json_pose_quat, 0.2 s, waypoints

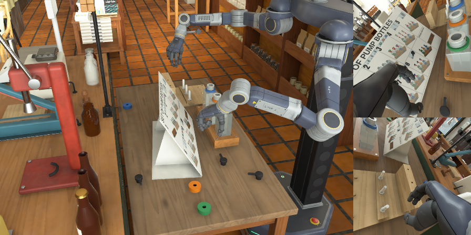R 526 -452 152, 1 0 -100, 64 77 0, 28, tips 15 25 124, 24 68 125, 6 69 125, -10 40 66, -22 39 60. L 534 219 146, 0 -1 -100, -64 77 0, 57, tips 15 -11 124, 24 -83 126, 7 -83 126, -10 -40 66, -21 -39 60. Base. Camera 873 1249 861, -17 -84 -52, -98 21 -2
{"right": {"position": [0.526, -0.452, 0.152], "rotation": [0.005, 0.340, 0.940, 0.000], "gripper": 0.028, "thumb": [0.015, 0.025, 0.124], "index": [0.024, 0.068, 0.125], "middle": [0.006, 0.069, 0.125], "ring": [-0.010, 0.040, 0.066], "little": [-0.022, 0.039, 0.060]}, "left": {"position": [0.534, 0.219, 0.146], "rotation": [0.002, 0.341, -0.940, 0.002], "gripper": 0.057, "thumb": [0.015, -0.011, 0.124], "index": [0.024, -0.083, 0.126], "middle": [0.007, -0.083, 0.126], "ring": [-0.010, -0.040, 0.066], "little": [-0.021, -0.039, 0.060]}, "base": [0.000, 0.000, 0.000]}

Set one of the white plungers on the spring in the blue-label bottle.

{"right": {"position": [0.526, -0.450, 0.152]}, "left": {"position": [0.534, 0.220, 0.145], "rotation": [0.002, 0.340, -0.940, 0.003], "gripper": 0.058, "thumb": [0.015, -0.010, 0.124], "little": [-0.022, -0.040, 0.059]}, "base": [-0.027, 0.026, 0.002]}
